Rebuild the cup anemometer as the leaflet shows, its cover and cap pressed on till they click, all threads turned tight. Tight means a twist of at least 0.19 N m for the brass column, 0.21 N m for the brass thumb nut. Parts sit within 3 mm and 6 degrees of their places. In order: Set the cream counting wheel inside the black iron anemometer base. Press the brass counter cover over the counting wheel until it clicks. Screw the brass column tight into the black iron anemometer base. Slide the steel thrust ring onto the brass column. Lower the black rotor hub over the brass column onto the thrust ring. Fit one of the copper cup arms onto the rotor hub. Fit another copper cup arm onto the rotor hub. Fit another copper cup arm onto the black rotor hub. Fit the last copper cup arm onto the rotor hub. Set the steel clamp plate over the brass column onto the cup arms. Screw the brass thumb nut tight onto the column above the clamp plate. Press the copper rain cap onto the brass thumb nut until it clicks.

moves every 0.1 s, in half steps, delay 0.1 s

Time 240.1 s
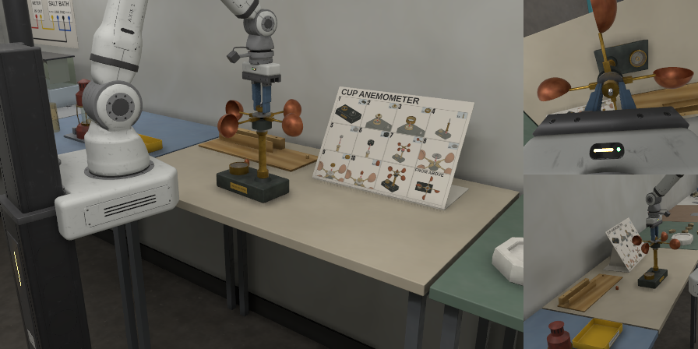C520 R497586617500600500445500583029e436470576

R500500500501616498500
R500500500501614498500
R499500502500614500500
R499500502498604499500
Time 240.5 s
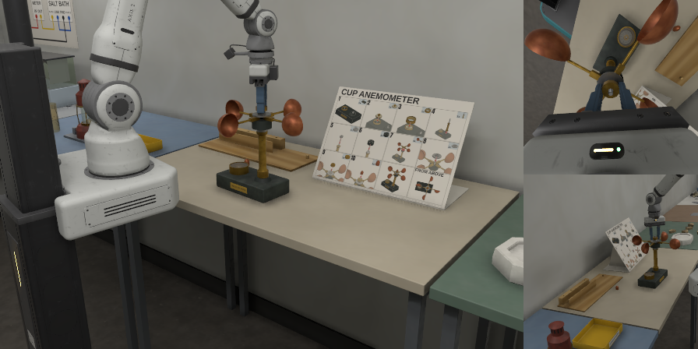C520 R497586617499600500536500593029e436470576

R499500502498586499500
R499500502500576500500
R499500502500576500500
R501500503500574500500
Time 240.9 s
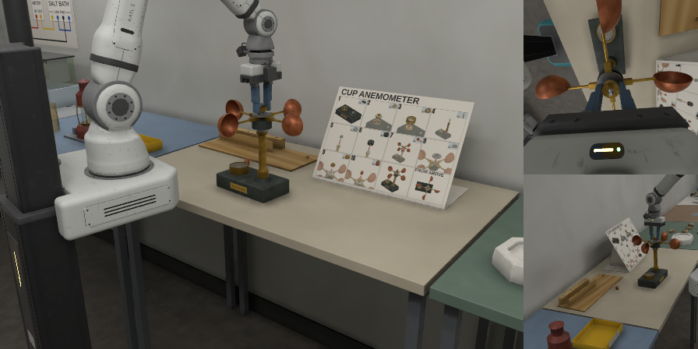C520 R497586616500600500578500563029e436470576

R501500503500564500500
R501500503500552500500
R501500503500542500500
R501500503500528500500
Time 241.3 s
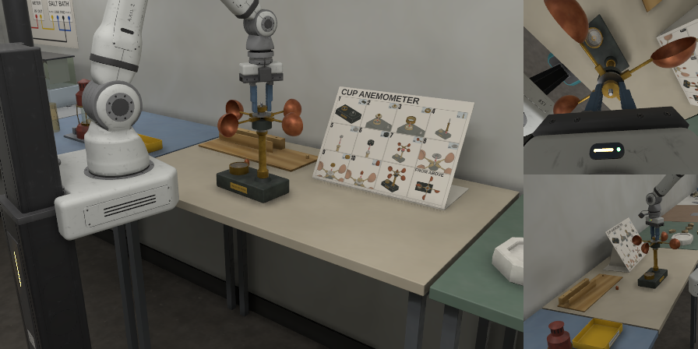C520 R497586616500600500597501526029e436470576

R501500503500516500500
hold
hold
R501500503501504498515
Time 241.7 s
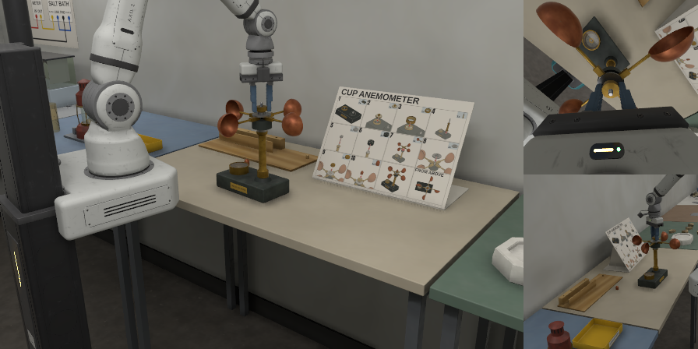C520 R497586617499600500598501518029e436470576

hold
hold
hold
hold
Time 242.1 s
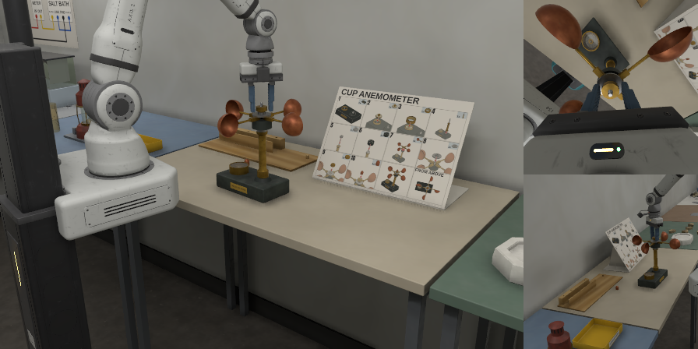C520 R497586617500600500599500516044e436470576

R501498498500500500500
R500496500
R500478500
R499460502498496499500
